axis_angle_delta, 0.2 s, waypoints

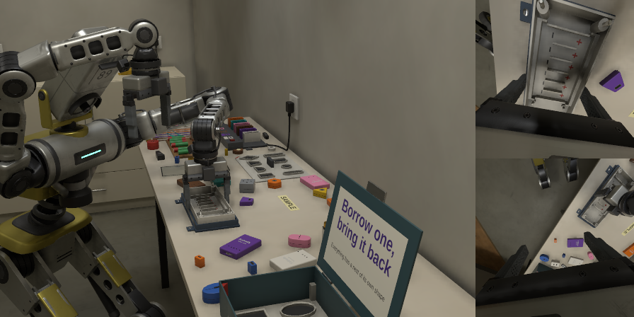R 394 -85 1110, 0 0 -100, 0 100 0, 110. L 380 159 833, 0 1 -100, 71 70 1, 99. Base. Camera 1204 -1078 1430, -48 82 -30, 87 50 -3

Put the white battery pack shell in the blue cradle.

right position: 0.0 0.0 0.0
left rotation: -0.94 -0.14 -0.31 0.6; gripper: 11.0
base: 0.0 0.0 0.0
